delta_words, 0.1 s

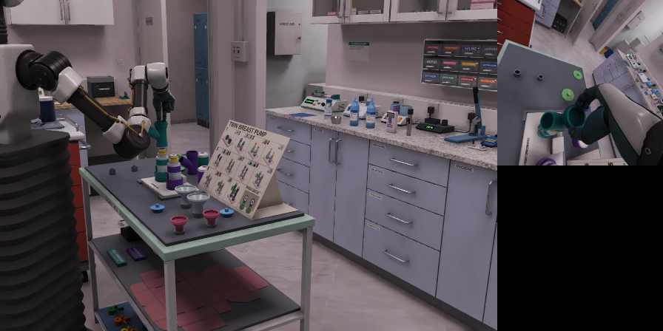R -350 336 1966, 0 100 2, 0 -2 100, 42, tips 15 17 124, 25 73 125, 6 75 125, -10 42 56, -22 41 51. Base. Camera 613, 0 26 97, 100 0 0

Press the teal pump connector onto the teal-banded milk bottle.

R down 5 near 1 tipaway 0 close 15t503529493i498485497m500484495r500500500l500500500 B500500500
